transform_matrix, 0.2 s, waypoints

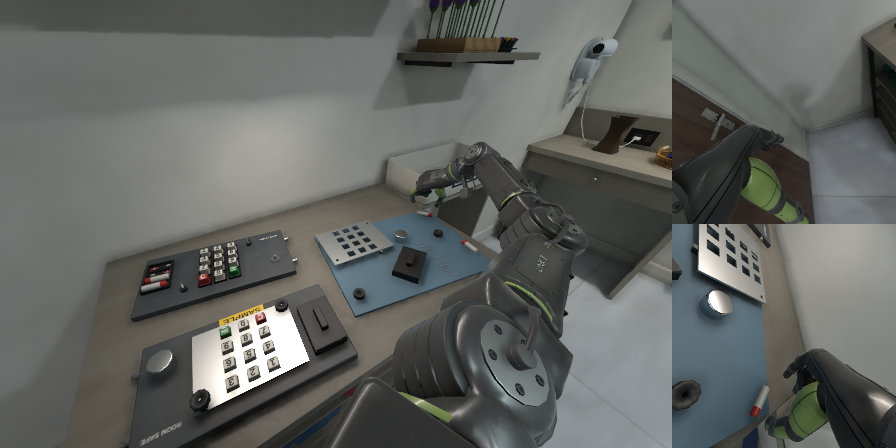R 242 -818 66, 10 -38 -92, 97 25 0, 40, tips 15 9 124, 15 85 125, 6 44 74, -10 41 66, -22 39 60. L 384 443 227, 0 0 -100, -100 0 0, 96, tips 15 12 123, 21 -106 124, 4 -106 125, -13 -107 122, -28 -104 102. Base. Head -54 35. Camera 70 -73 476, 48 -66 -58, -81 -58 0
right matrix: -0.230 0.968 0.102 0.242 0.890 0.252 -0.380 -0.818 -0.393 0.004 -0.919 0.066; gripper: 0.040; thumb: 0.015 0.009 0.124; index: 0.015 0.085 0.125; middle: 0.006 0.044 0.074; ring: -0.010 0.041 0.066; little: -0.022 0.039 0.060
left matrix: 0.001 -1.000 0.001 0.384 -1.000 -0.001 -0.001 0.443 0.001 -0.001 -1.000 0.227; gripper: 0.096; thumb: 0.015 0.012 0.123; index: 0.021 -0.106 0.124; middle: 0.004 -0.106 0.125; ring: -0.013 -0.107 0.122; little: -0.028 -0.104 0.102
base: 0.000 0.000 0.000
head: -0.948 0.614

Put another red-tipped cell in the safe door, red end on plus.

right matrix: -0.225 0.969 0.098 0.236 0.887 0.246 -0.390 -0.828 -0.402 -0.001 -0.916 0.049; thumb: 0.015 0.010 0.124; index: 0.015 0.084 0.125
left matrix: 0.000 -1.000 -0.001 0.384 -1.000 0.000 -0.001 0.443 0.001 0.001 -1.000 0.227
